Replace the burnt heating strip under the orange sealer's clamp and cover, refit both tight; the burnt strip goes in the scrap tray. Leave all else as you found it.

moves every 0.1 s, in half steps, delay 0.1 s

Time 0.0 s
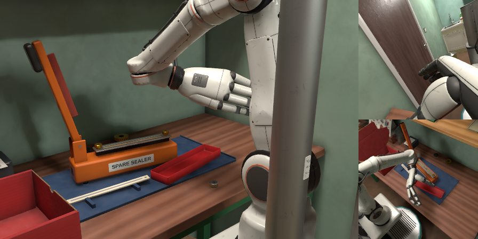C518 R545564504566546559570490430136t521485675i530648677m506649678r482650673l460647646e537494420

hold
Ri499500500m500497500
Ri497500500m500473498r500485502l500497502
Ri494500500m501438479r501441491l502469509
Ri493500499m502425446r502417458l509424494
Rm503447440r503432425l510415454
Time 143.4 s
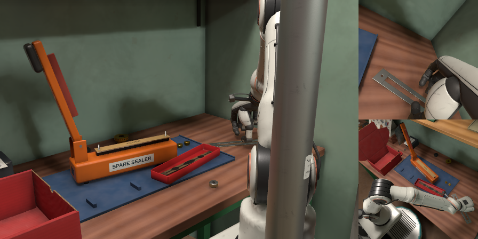C518 R558625571499600503478496597027t523532654i524600656m509562605r486557594l470555585e556506453

hold
hold
R498498499
hold
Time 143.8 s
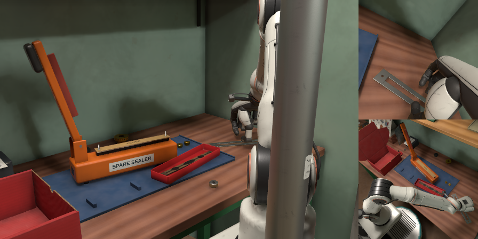C518 R557625571499600503478496597027t523532654i524600656m509562605r486557594l470555585e556506453

R499500497
R501508496
R501516496501502498500
R502520497
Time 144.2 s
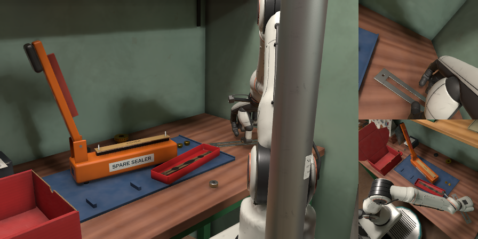C518 R557627571499600503479496598027t523532654i524600656m509562605r486557594l470555585e556506454

R501518498
R501510498
hold
hold
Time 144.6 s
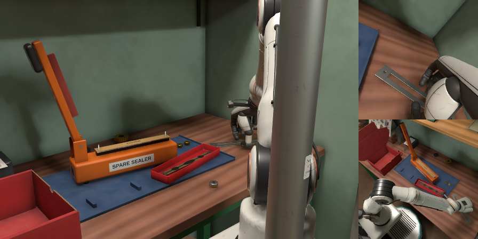C518 R558630571500600504479496598027t523532654i524600656m509562605r486557594l470555585e556507455

hold
R499500497
R498504499
R498506499
R499506497
R499506497t501501501
hold
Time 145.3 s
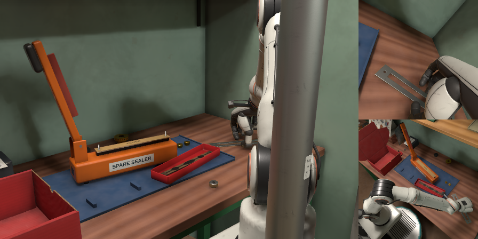C518 R558630571500600504479496598028t523532654i524600656m509562605r486557594l470555585e556507455

hold
Rt501507501i500496500
hold
R498504499i501496501
R498504499500500500500t500498501i501496501
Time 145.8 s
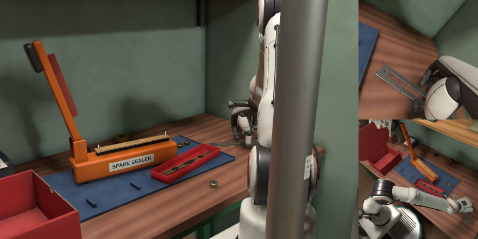C518 R558630571500600504479496598020t524537654i524597656m509562605r486557594l470555585e556507455

Ri501495500
Ri500495500
Ri500495500
Ri500496501
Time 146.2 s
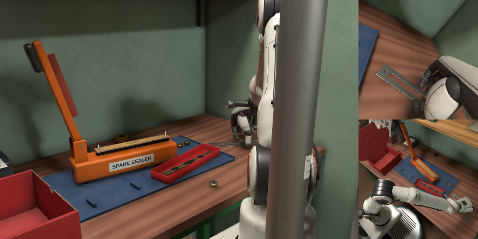C518 R558630571500600504479496598019t524536654i525592656m509562605r486557594l470555585e556507455

R499506497t500505499i500497499m500500499r500500499l500500499
Ri500498499m500500497r500500497l500501497
Rt501508499i501497499m500500496r500500496
Ri501496499m500500496r500501496l501501497
R499504497
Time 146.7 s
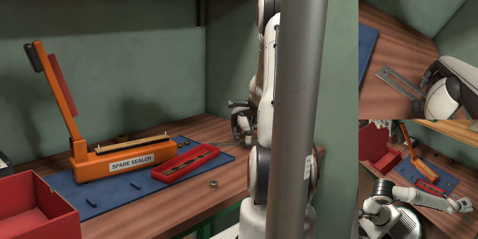C518 R558630571500600504479496598019t524536654i525591656m509562601r486557590l469556582e556507455

Rt501508499i501494498m500500497r500501497l501500497
hold
Rt501509498i501492497m500500497r500501497l500500498
hold
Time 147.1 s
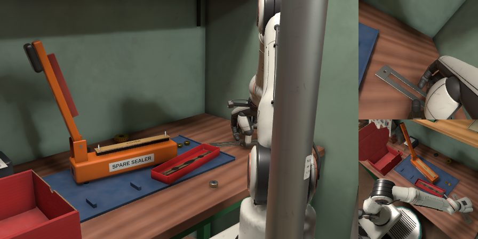C518 R558630571500600504479496598018t524537655i525592657m509562598r486558587l470557579e556507455

R498490499t501510497i501491496m500501497r499501498l500501498
R498470499
R493442496t501511496i501490496m500501498r500501498l500501498
R482418488
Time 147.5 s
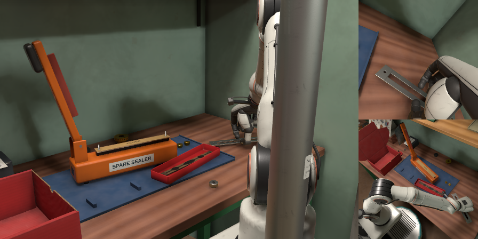C518 R557626571500600503479497598019t524537655i524592657m509563595r486559585l469558577e556506454

R465410477t501513496i502489496m500500498r500501498l501500498
R447418467
R433432460498498499500t501514495i502488494m500500498r499501498l501501499
R423444454498494499500
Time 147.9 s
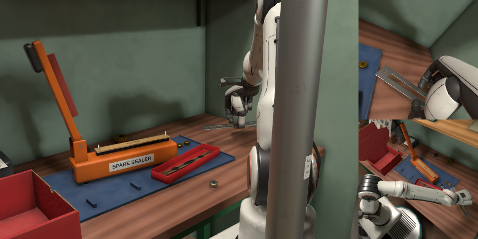C518 R546607564500600504479496598018t524538655i524592657m509563592r486560582l470558575e551498439

R418456450497490501500t502514495i503486494m500500498r500501498l500501499
R416468449499488502500
R412474449499486502500t501515494i502485493m500501498r500500498l500500499
R410480448497486501500
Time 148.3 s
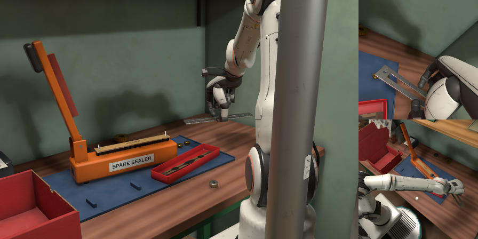C518 R531600555500600504472496596018t524537655i525592657m509563591r486561581l469559574e548495430

R408484447497486501500
R411490446499488502500
R411492446499490502500
R407494445499490502500
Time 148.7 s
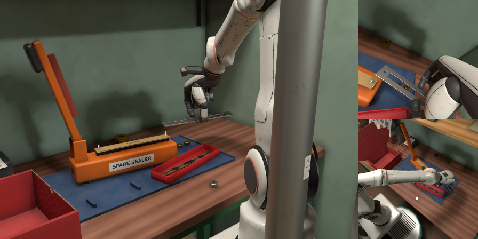C518 R511597544500600504463496593019t524537655i524592657m509564590r486561580l469559573e546493421

R407496445499490502500
R411500446498490503500
R408500447498490503500
R412498449499490502500
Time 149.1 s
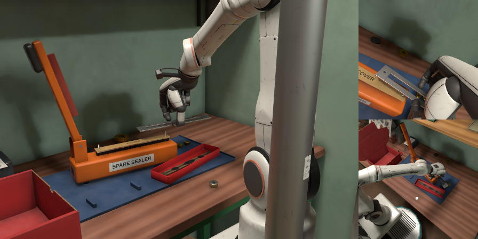C518 R491597532499600504456496590019t524537655i524592657m509564590r486561580l469559573e545493415

R413498447499490502500
R414498448499490502500
R421498453499492502500
R431498459499492502500
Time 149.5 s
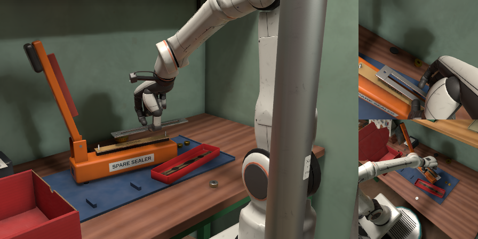C518 R472597521499600504450497587019t524537655i524592657m509564590r486561580l469559573e544493414

R446504469499494502500
R464514478499496502500
R482516488
hold
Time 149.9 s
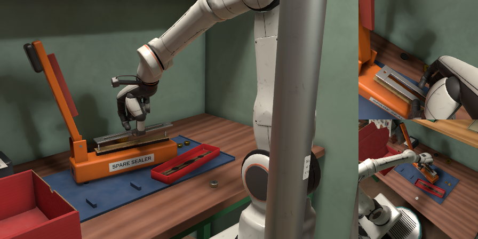C518 R461599515499600503447497585019t524537655i524592657m509564590r486561580l469559573e542493415

hold
hold
R501498498499500502500
hold
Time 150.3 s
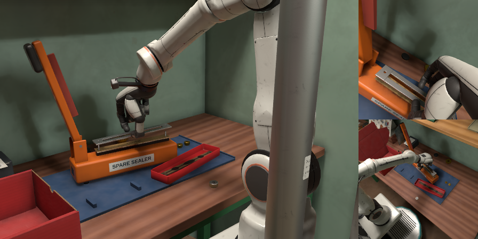C518 R461600515499600503447497585019t524537655i524592657m509564590r486561580l469559573e541493415

R503502499499498502500
R503506499499498504500
R503508499498500506500
R503506499497500505500
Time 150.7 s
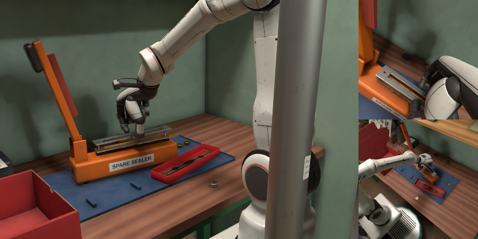C518 R461601515496600502447496584019t524537655i524592657m509564590r486561580l469559573e541493415

R503504499
R503500499499500502500
R501498498
hold
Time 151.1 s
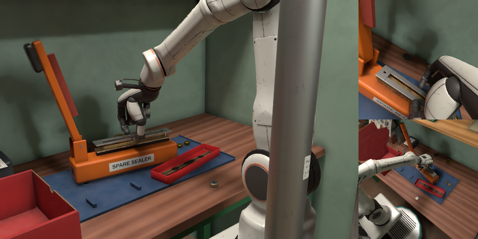C518 R461602515494600501446497584019t524537655i524592657m509564590r486561580l469559573e541493416

hold
hold
R503498499
R504498501
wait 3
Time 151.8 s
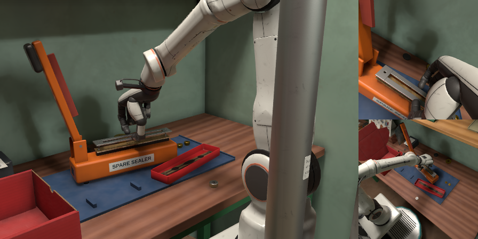C518 R461602515494600501447497584019t524537655i524592657m509564590r486561580l469559573e541493416

hold
R500498500
R500500500501498498500
R501502498
R501504498
R501506498
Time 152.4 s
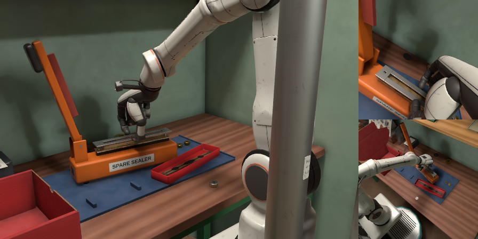C518 R461602515495600501446497584019t524537655i524592657m509564590r486561580l469559573e541493416

R501506498
hold
hold
hold
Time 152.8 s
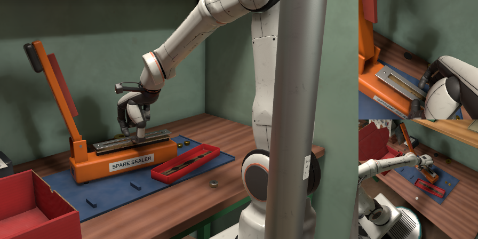C518 R461604515495600501446497584019t524537655i524592657m509564590r486561580l469559573e541493417

R502498501
R502504501
R501508498
R501510498
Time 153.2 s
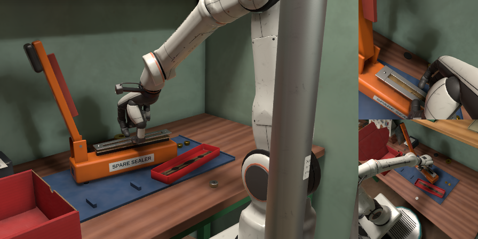C518 R461605515495600501446497584019t524537655i524592657m509564590r486561580l469559573e540493417

R501508498
R501510498
R501508498
R503498499
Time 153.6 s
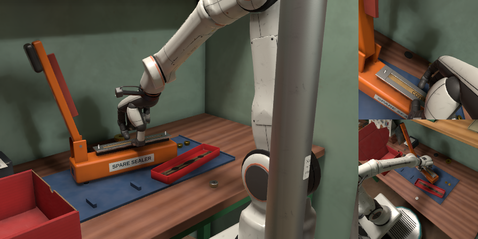C518 R461606515495600501446496584019t524537655i524592657m509564590r486561580l469559573e540493418

hold
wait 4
Rt500511496i502490496l500500499
Rt500503499i501497499l500501500
Rt500499500i500501500l500500501
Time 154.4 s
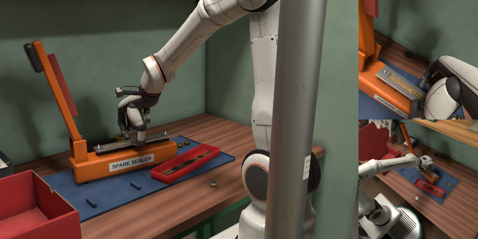C518 R461606515495600501446497584019t524537655i524592657m509564590r486560580l469559573e540493418

Rt500498500i500502500l500500501
Rt499497500i499503500
Rt499495500i499506500m500499504r500499502l501499502
Ri499507500m500498509r501496505l502497506
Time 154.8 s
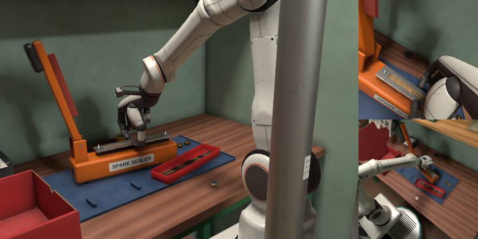C518 R461606515495600501446497584023t524535655i524594657m509564590r486560580l468559573e540493418

Rt500498499i500505499m500498511r500498509l501498505
Ri500502499m499500508r500500506
Rt500501500m499500506r500500504l501498504
Rm500500504r500500503l501498504
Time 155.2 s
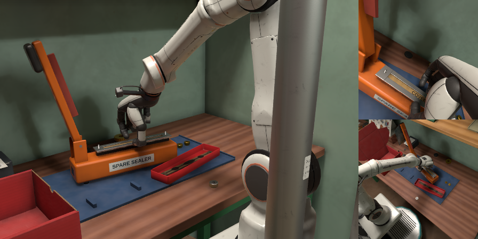C518 R461606515495600501446497584027t523532654i524600656m509562602r486558588l469557579e540493418

Rr500500503l501499504
R501494498r500500503
R502480501m500500501l500501502
R506466506r500499502
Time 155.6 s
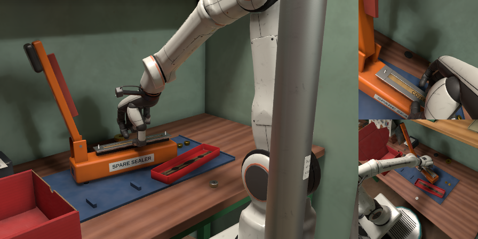C518 R461606515495600501446497584027t523533655i524600656m509562605r486558592l470555583e540493417

R527458525500502500500
R547460545
R565474565500502500500
R571492574501504498500
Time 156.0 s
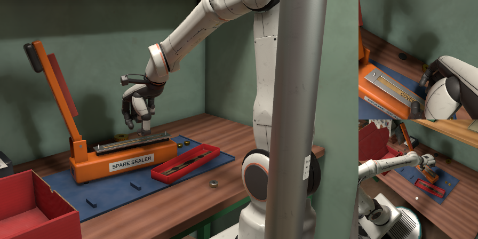C518 R466598521495600501446496584027t523533655i524600656m509562606r486557594l469556585e542493416

R575502578
R575506576502504497500
R576510574
R576516577502504497500
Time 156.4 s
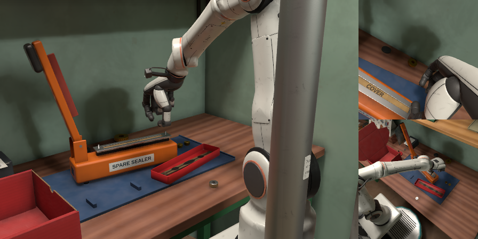C518 R482598537496600501448497586027t523533655i524600656m509562606r486557594l469556585e541494423

R573526575502504497500
R567538569502504497500
R561550560
R552562549
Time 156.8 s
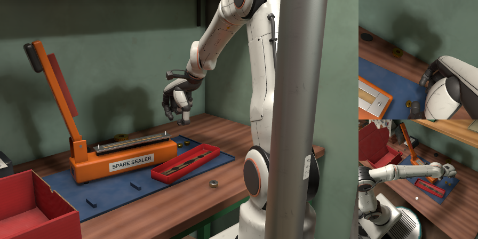C518 R498603554498600501450498587027t523533655i524600656m509562606r486557594l469556585e541497436

R536568533
R519566518
R507556504
R501542498
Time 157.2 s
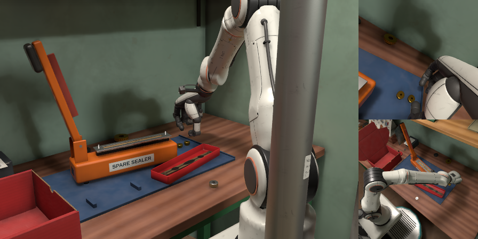C518 R506617562498600501451498587027t523533655i524600656m509562606r486557594l469556585e542502447

R499520497
R499504497503500499500
hold
hold
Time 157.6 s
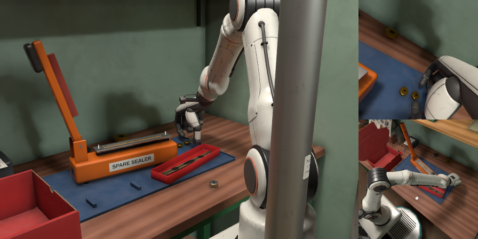C518 R506623562498600503451497587027t523533655i524600656m509562606r486557594l469556585e541504450

hold
hold
R499498497
hold
R499498497
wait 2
Rt501502500
R500506500t501507500i500495500
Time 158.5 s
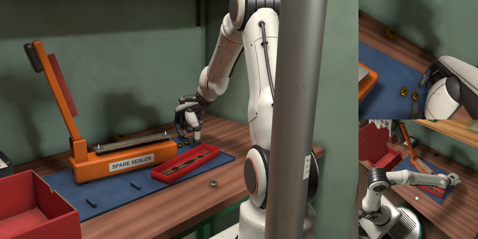C518 R506623562498600503451497587026t523533655i524600656m509562606r486557594l469556585e541504449

R500514500
R500516500i500495500
R501512498t500499500i500499500
R501506498t500503498i501495498m500500497r500501497l501500498
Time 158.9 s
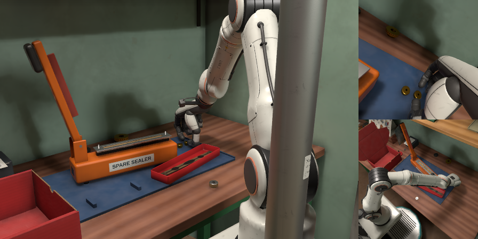C518 R506626563498600503451497587017t524540655i524595656m509562606r486557594l469556585e541504451

Rt500501500i500498500m499500500r499500500l501500500
R501498498t500503499i501496499m500500499r500500499l501500499
Rt500499501i500501501m500500502r500500502l500500501
Rr500500501
R501500498
R501502498
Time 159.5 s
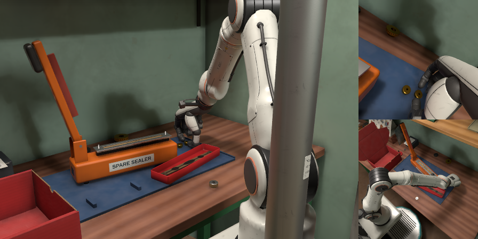C518 R506627563498600503451497587016t524540655i525593656m509562605r486557594l470556584e541505451

R501502498
R501500498
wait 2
Rt500505500i500495500
hold
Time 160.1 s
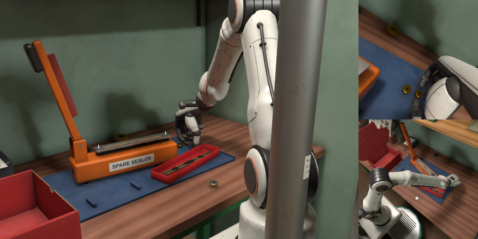C518 R506628563498600503451497587016t524540655i525593656m509562606r486557594l470556584e541505452

Ri500495500
Rt500502500i500495500
Ri501495500
Rt500502500i501495500
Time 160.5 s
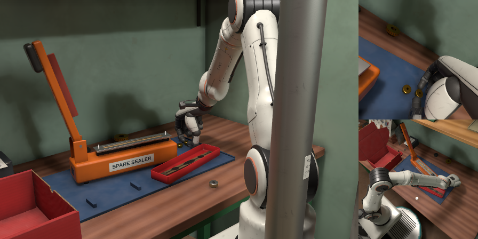C518 R506628563498600503451497587008t524545655i525587657m509562605r486557594l470556584e541505452

R499500497t500499499i500499499
R499502497t500502498i500498498m500500498r500500498l500500498
Rt501504497i501496497m500499495r500500496l501500496
R501502498t501505498r500500496l501501496
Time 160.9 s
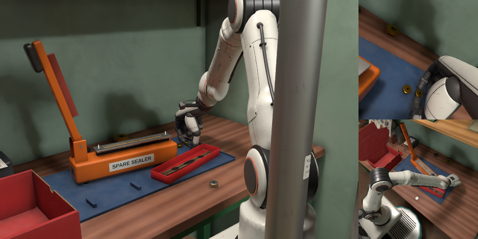C518 R506628563498600503451497587008t524545654i525586656m509562605r486557593l470556584e541505452

R501502498t501505499i501495499m500500495r500500496l501501496
R501502498m500500495r500500496l501501497
Rm500500496r500501496l501501497
Rt500506498i500495498m500500496r500501496l500501497
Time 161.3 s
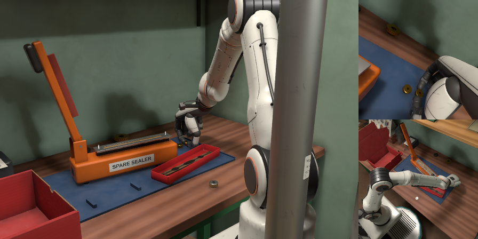C518 R506628563498600503451497587006t525546654i526585656m509561597r486557587l470557578e541505452

Rm500500496r500501496l500501497
Rm500500496r500501496l500501497
Rt501505499m500501496r500501497l500501497
hold
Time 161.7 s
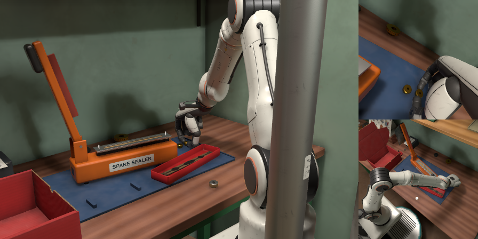C518 R506628563498600503451497587005t524546654i525584656m509561593r486558583l470558575e541505452

Rm500502498r499502498l500501498
R501486498
R499464497
R493436493
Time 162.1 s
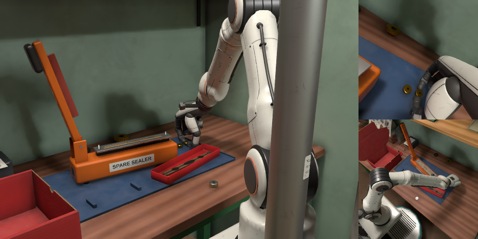C518 R506626563498600503451497587007t525546654i525585656m509563590r486560580l469560572e541504450

R482418481
R466414468
R450420452
R438436442498496499500
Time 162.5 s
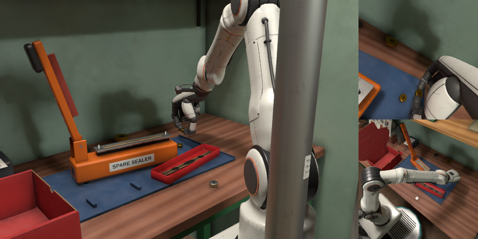C518 R500610558498600504451496587007t525546654i525585656m509563590r486560580l469560572e541498438

R431452438498490499500
R426464434500486500500
R424472430499484502500
R423478428497484501500
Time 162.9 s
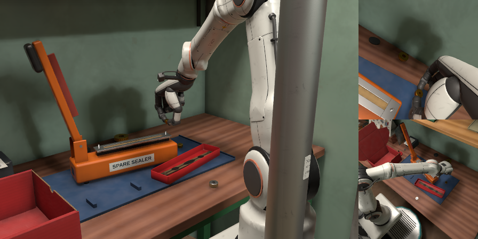C518 R485600544499600504445496583007t525546654i525585656m509563590r486560580l469560572e540495428

R422484427497486501500
R420490428499486502500
R422494429499488502500
R422494429499488502500
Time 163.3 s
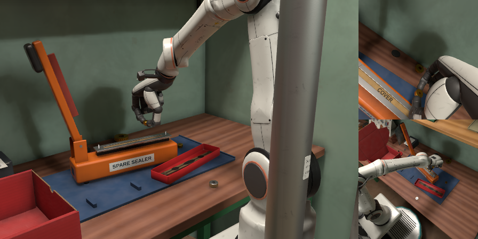C518 R470597531498600504437496578007t525546654i525585656m509563590r486560580l469560572e540494422

R422496429497488501500
R424500430497488501500
R425500431499490502500
R434498437498490503500
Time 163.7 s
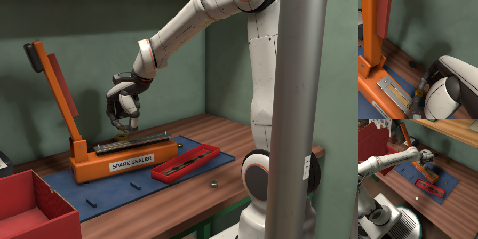C518 R453597515499600503430497572007t525546654i525585656m509563590r486560580l469560572e539494419

R441498444498490503500
R455506459499492502500
R472518474
R487520487
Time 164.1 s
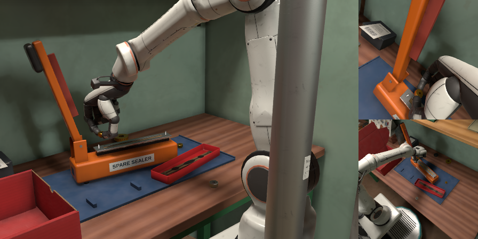C518 R439598503498600503426497567007t525546654i525585656m509563590r486560580l469560572e536494418

R498510496
hold
hold
R503498499
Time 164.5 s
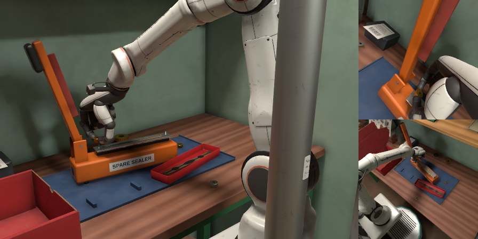C518 R438600502498600502426497567007t525546654i525585656m509563590r486560580l469560572e535494419

hold
hold
R504498501
Rt501506498m500501499r500501499
hold
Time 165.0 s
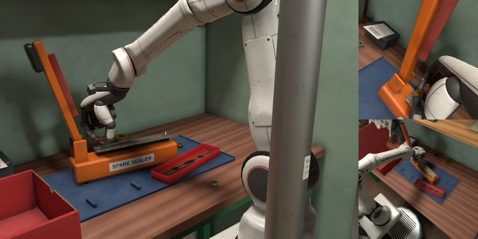C518 R438600502498600502426497567007t525546654i525585656m509564589r486560580l469560572e535494419

hold
R503504499
R503508499
R502508501
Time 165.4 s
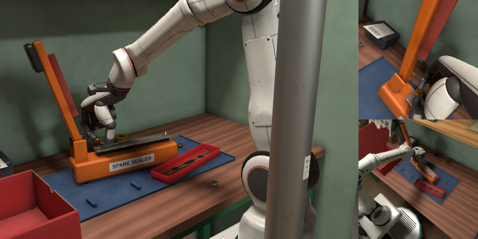C518 R438602502498600502426497567007t525546654i525585656m509564589r486561579l469560572e535494419

R502506501
hold
hold
hold
